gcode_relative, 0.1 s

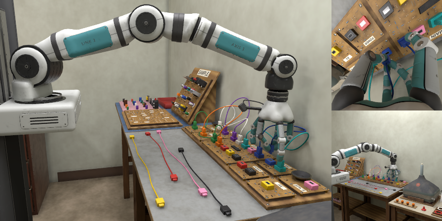R 754 -198 79, -2 2 -100, 100 0 -2, 6, tips 0 -11 144, 69 -19 149, 5 10 141, -6 9 141, -69 -20 149. Base. Camera 237 -888 373, 24 95 -22, 97 -24 0

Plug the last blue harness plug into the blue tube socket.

G91 G1 X1.1 Y-0.3 Z-3.9 A-0.2 B-1.0 C-0.5 S30.0
